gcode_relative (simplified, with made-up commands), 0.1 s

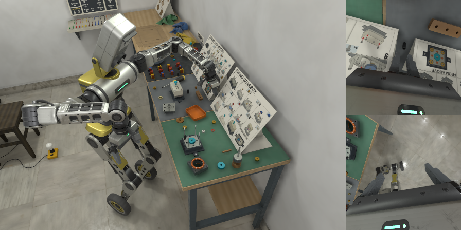R 380 -309 293, 0 0 -100, 0 -100 0, 110. L 443 458 80, 18 18 -97, -71 70 -1, 18. Base. Camera 890 -758 1055, -40 63 -67, 86 50 -5

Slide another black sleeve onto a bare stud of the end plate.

T2 G91 G1 X0.0 Y0.0 Z-6.0
